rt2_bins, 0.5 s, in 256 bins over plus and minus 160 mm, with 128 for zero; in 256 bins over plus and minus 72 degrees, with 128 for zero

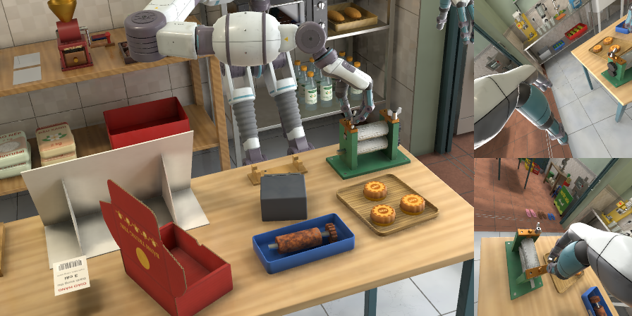R 700 1 187, 0 -1 -100, 67 74 0, 5, tips 22 45 153, 29 70 154, 5 70 155. L 546 422 300, 0 0 -100, -100 0 0, 119, tips 21 14 152, 30 -130 154, 6 -130 154. Base. Camera 2026 -712 959, -83 23 -51, 31 95 -9

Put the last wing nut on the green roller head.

0 126 127 121 130 124 130 255 128 128 128 128 128 128 128 128 128 128 128 128 128 128 128 0 128 128 128 128 128 128 128 128 128 128 128 128
